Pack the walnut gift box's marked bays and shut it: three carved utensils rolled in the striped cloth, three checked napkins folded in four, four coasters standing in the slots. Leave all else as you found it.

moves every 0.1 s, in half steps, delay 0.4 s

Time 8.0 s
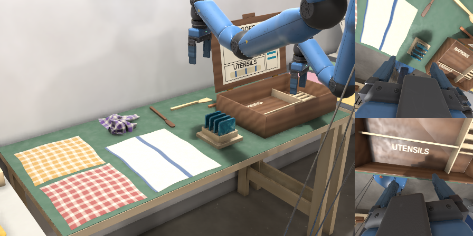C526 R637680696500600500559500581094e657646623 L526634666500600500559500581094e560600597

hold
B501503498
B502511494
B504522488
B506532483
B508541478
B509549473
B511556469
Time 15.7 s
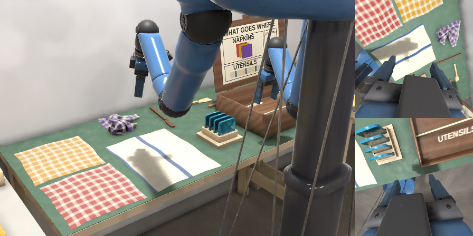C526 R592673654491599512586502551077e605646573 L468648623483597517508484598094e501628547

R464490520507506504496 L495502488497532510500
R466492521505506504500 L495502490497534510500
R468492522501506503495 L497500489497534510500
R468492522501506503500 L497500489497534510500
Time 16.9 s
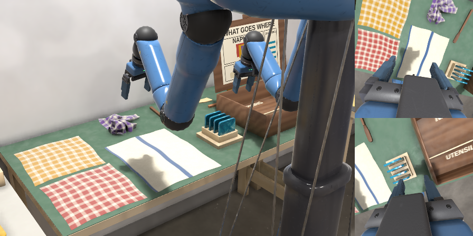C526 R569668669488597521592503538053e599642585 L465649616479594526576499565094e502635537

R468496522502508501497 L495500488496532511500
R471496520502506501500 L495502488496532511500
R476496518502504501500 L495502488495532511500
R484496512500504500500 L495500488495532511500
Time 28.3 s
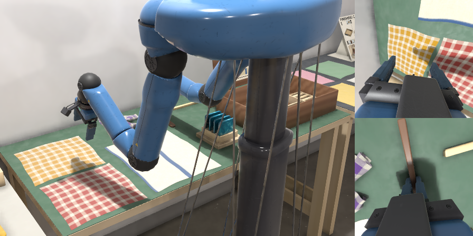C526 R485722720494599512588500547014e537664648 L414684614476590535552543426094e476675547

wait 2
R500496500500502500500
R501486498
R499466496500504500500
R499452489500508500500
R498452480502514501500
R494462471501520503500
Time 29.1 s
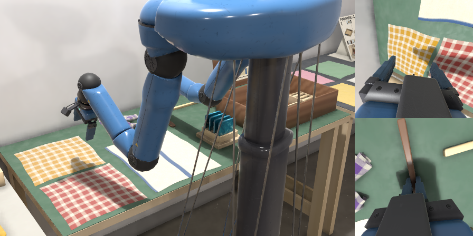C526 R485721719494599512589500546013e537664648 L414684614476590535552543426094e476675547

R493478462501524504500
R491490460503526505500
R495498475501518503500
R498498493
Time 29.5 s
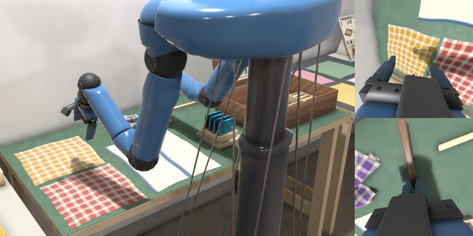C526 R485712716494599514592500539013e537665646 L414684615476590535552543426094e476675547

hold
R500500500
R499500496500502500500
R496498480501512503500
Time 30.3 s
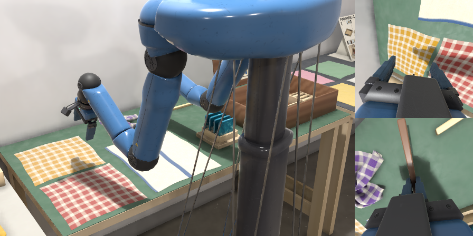C526 R483710709494599516597503522013e538668641 L414684615476590535552543426094e476675547

R491496453503532505500
R489496453503530505500
R489496453503530505500
R491498453501530503500
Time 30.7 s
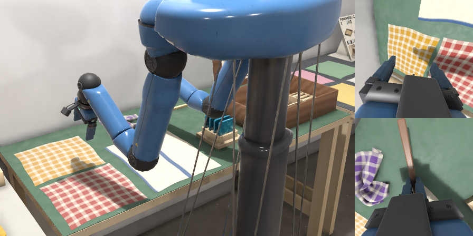C526 R481709699494598520600506501013e540671634 L414684614476590535552543426094e476675547

R490500451501530503500
R489504446499530504500
R490508445495530503500
R490508443494530500500
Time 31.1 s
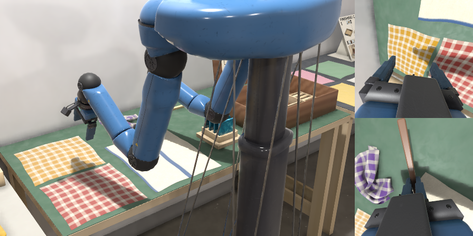C526 R479708689496597523597510477013e541673628 L414684615476590535552543426094e476675547

R490510443496532501500
R490510443496532501500
R490508443494530500500
R490508443494530500500
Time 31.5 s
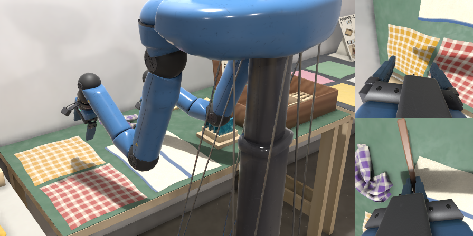C526 R476709677499597522589511455013e542674624 L414684615476590535552543426094e476675547

R490510443496530501500
R490514445496530501500
R490518451494528500500
R494528465492520498500
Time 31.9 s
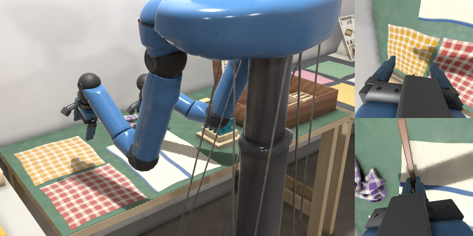C526 R474711664504598518575509435013e541675620 L414684614476590535552543426094e476675547

R500534479491508495500
R501530490491502495500
R501520498495500496500
R500510500
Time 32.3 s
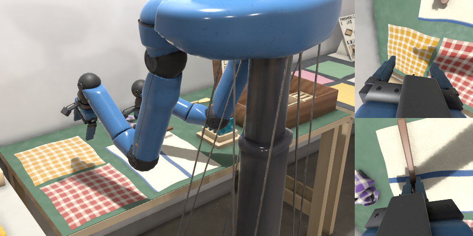C526 R472715653508599513559506420013e540675618 L414684614476590535552543426094e476675547

hold
hold
R497498497
R495500496
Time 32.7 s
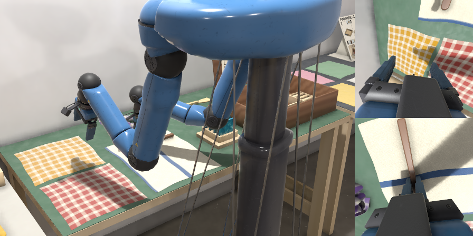C526 R472721651512599508558500418013e539674618 L414684615476590535552543426094e476675547

R493500496
R493498496500500500517
R497498497
hold
hold
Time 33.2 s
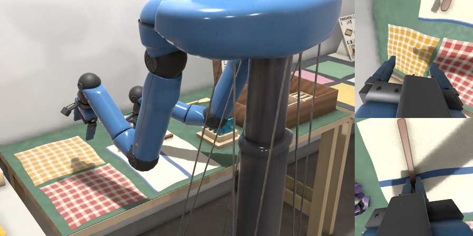C526 R471721651511599508558500419013e539674618 L414684614476590535552543426094e476675547

hold
R500500500
hold
hold
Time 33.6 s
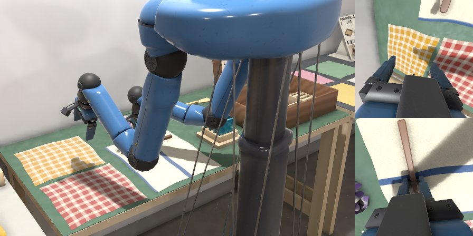C526 R470721650511599508558500418030e538674618 L414684614476590535552543426094e476675547

R500490500501500503500
R499476502505500504500
R500460506508500507500
R504448514512500508500
R516454536511500505500
R528468559507500504503
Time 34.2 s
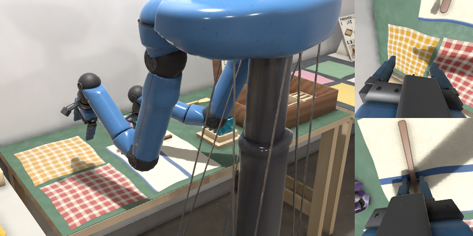C526 R470719650510599509558502418030e538674618 L414684615476590535552543426094e476675547

R536480574506502502500
R540486579504502499505
R542488582504500499500
R541488584504500501500
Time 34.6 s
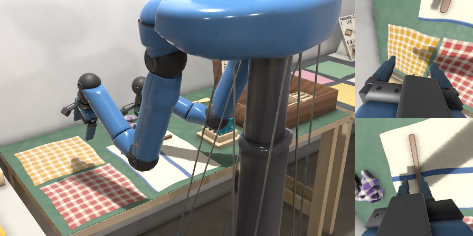C526 R473710656505598517558511419030e540675618 L414684614476590535552543426094e476675547

R541488584504500501500
R542490582506500500503
R542490582
R539490583504500499500
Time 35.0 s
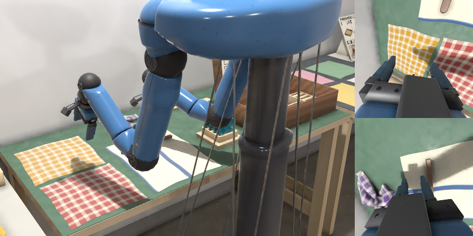C526 R482707674505598520557513419035e543675622 L414684615476590535552543426094e476675547

R537494583
R537500583501502498500
R535502584499502496500
R534504586499502496500
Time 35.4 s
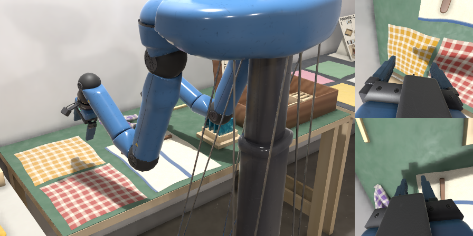C526 R491704692504597522557516419038e544674627 L414684614476590535552543426094e476675547

R534504586497502497500
R535504584497502497500
R533506583499502496500
R533506583499502496500
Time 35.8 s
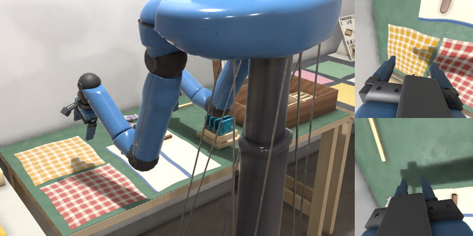C526 R499705711507597522557515419038e543671636 L414684614476590535552543426094e476675547

R533504583497502495500
R533504583
R531504576499500497500
R526502565499500497500
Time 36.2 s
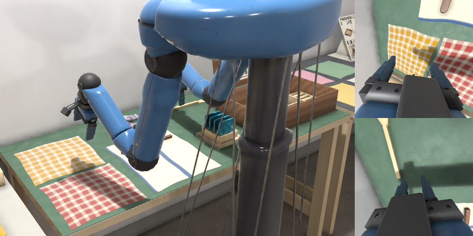C526 R507706730510598520556511418038e541665649 L414684615476590535552543426094e476675547

R517500545
R509500526
R503500509500502500500
hold
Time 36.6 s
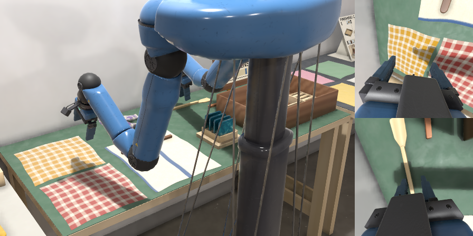C526 R514707747513598517555507417038e540655663 L414684615476590535552543426094e476675547

R500500500
hold
hold
R500502500
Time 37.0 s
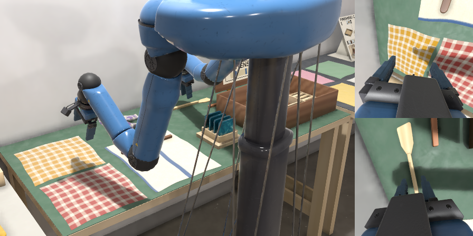C526 R516708752513598517555507416038e540650669 L414684615476590535552543426094e476675547

R501510503
R503518505
R503526505500500500497
R504534508
R504538508
R504536508
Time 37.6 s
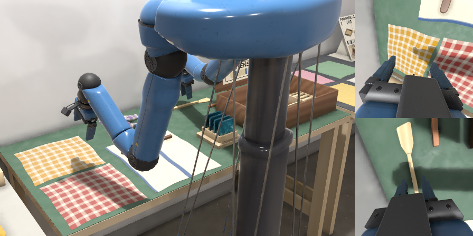C526 R516709753513598517555507416038e540649669 L414684615476590535552543426094e476675547

R505530506
R503520503
R501512503
hold
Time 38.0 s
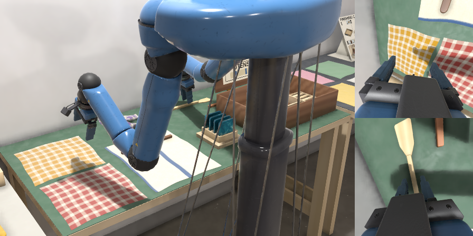C526 R517716754514598517554507416035e540647671 L414684615476590535552543426094e476675547

hold
hold
R500500500500500500496
hold
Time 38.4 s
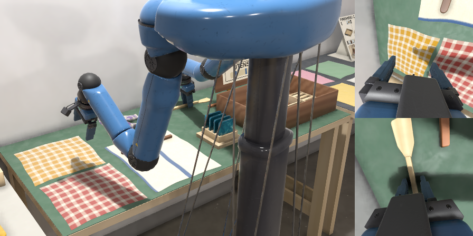C526 R518721755513598517555507416035e539644674 L414684615476590535552543426094e476675547

hold
R500500500500500500496
hold
R500500500500500500496
hold
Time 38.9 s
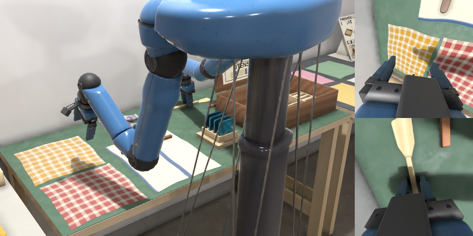C526 R518721755513598517555507416031e539644674 L414684614476590535552543426094e476675547

R500500500500500500496
hold
R500500500500500500496
hold
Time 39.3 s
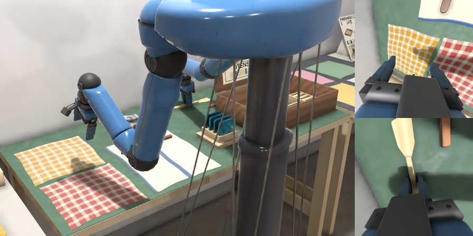C526 R518721755513598517555507416023e539644674 L414684615476590535552543426094e476675547

R501500498500500500496
hold
R500500500500500500496
hold
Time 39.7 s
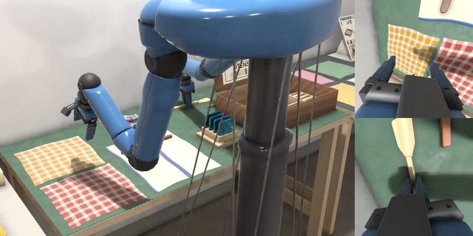C526 R518721755513598517555507416015e539644674 L414684615476590535552543426094e476675547

hold
hold
hold
R499490497
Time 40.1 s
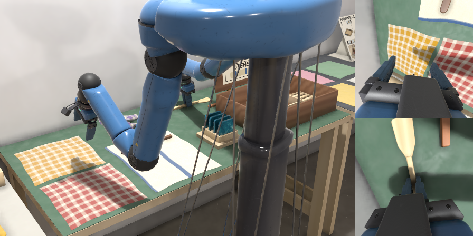C526 R518721755513598517555507416013e539644674 L414684614476590535552543426094e476675547

R497478495
R490460491
R484448483
R475448467502498501500
R466458454
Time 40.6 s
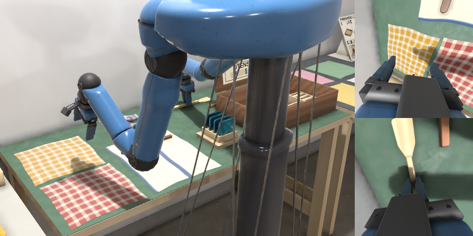C526 R517720755513598517555507416013e539645673 L414684615476590535552543426094e476675547

R455472442504498501500
R449482434504498501500
R447488429503496503500
R447488429503496503500
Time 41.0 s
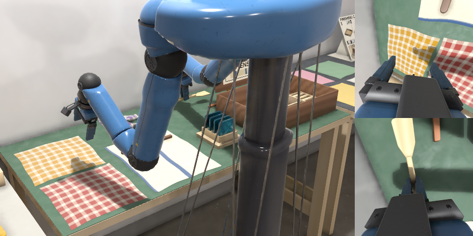C526 R513709750513598518555508417013e539651668 L414684615476590535552543426094e476675547

R449490428503498503500
R453490429503498503500
R460494425
R466500420
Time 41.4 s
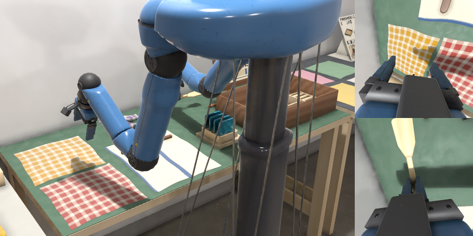C526 R501705735510597521557512419013e537659657 L414684615476590535552543426094e476675547

R469504417500500500500
R472504416
R473502416502500501500
R473502418
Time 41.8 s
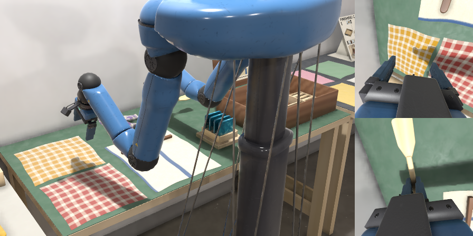C526 R492704719509597524558515420013e536665646 L414684615476590535552543426094e476675547

R472504416
R472504416499500502500
R471504418
R471504418
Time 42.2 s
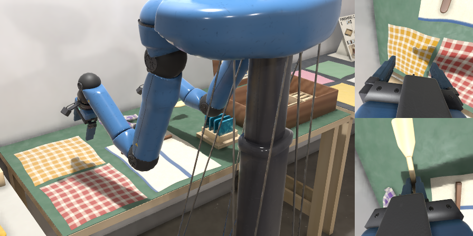C526 R485704700508596525558516420013e537670636 L414684615476590535552543426094e476675547

R472502416500500500500
R473504416
R475508417498500499500
R482514415495500496500
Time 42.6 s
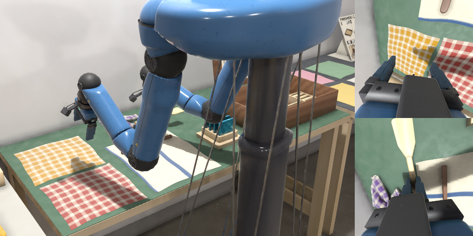C526 R478705682507596525558517420013e538672627 L414684615476590535552543426094e476675547

R487522414491500495500
R489528419490500493500
R495534436492500493500
R496538457492500498500
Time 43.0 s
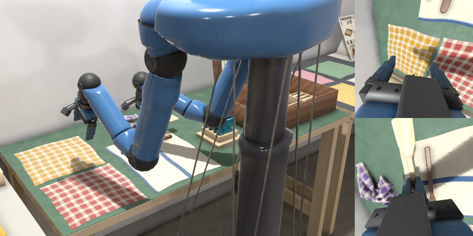C526 R473707663508597525558516420013e538674620 L414684614476590535552543426094e476675547

R497532476
R499522489498500499500
hold
R500502500
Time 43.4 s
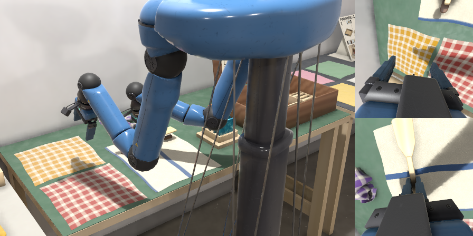C526 R471714647513597519558508419013e538674616 L414684614476590535552543426094e476675547

hold
hold
R500500500500500500515
hold
